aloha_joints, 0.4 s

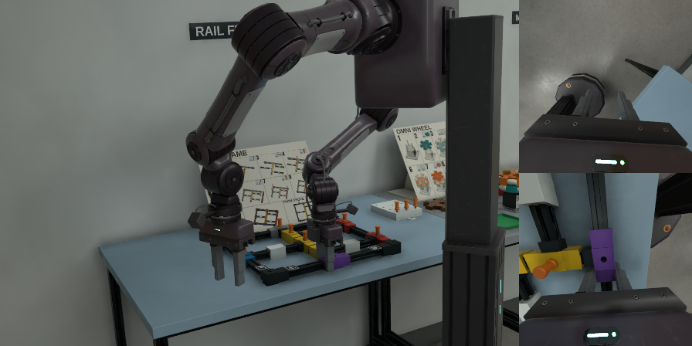R joints 30 25 -84 85 -54 -49 75, 281 -55 14, 0 0 -100, -82 58 0, 30. L joints 57 85 -99 111 -50 -17 10, 300 395 151, 0 0 -100, 98 -17 0, 44. Torso joints 900. Base. Camera -315 1323 602, 48 -85 -21, -87 -48 -6
[0.994, 1.480, -1.729, 1.937, -0.880, -0.291, 0.182, 0.40, 0.520, 0.436, -1.473, 1.480, -0.940, -0.860, 1.311, 0.28, 0.900, 0.000, 0.000, 0.000]

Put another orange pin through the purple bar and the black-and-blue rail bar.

[0.994, 1.479, -1.729, 1.937, -0.880, -0.291, 0.182, 0.40, 0.520, 0.440, -1.469, 1.490, -0.948, -0.863, 1.318, 0.40, 0.900, 0.000, 0.000, 0.000]
